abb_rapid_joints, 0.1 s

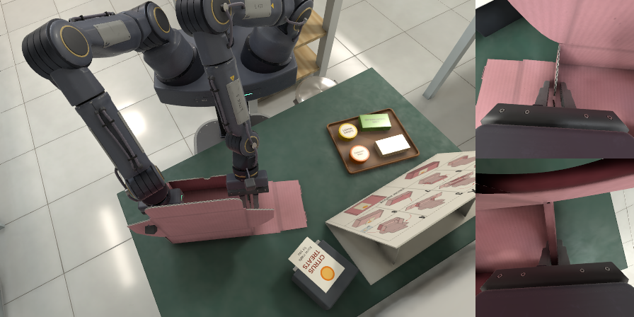R joints 6 54 3 92 -38 38 28, 512 -210 28, 1 0 -100, -3 -100 0, 9. L joints -52 76 -40 103 -16 -10 54, 537 20 25, 56 -2 -83, -3 -100 0, 21. Torso joints 565. Base. Camera 835 21 886, -48 -2 -87, 11 99 -8
T_ROB_R: MoveAbsJ [6.1,53.6,3.3,92.0,-38.0,38.5,28.5], vmax, fine, tool0;
T_ROB_R: g_MoveTo 9.1;
T_ROB_L: MoveAbsJ [-52.4,76.1,-40.4,103.0,-15.5,-10.0,53.6], vmax, fine, tool0;
T_ROB_L: g_MoveTo 20.8;
Set_torso [565.5];
Set_base [0.0,0.0,0.0];

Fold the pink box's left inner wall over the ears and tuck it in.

T_ROB_R: MoveAbsJ [6.1,53.8,3.4,91.9,-37.9,38.9,28.3], vmax, fine, tool0;
T_ROB_R: g_MoveTo 0.2;
T_ROB_L: MoveAbsJ [-53.7,74.6,-40.7,104.9,-15.4,-10.0,53.4], vmax, fine, tool0;
T_ROB_L: g_MoveTo 29.5;
Set_base [0.0,0.1,0.0];
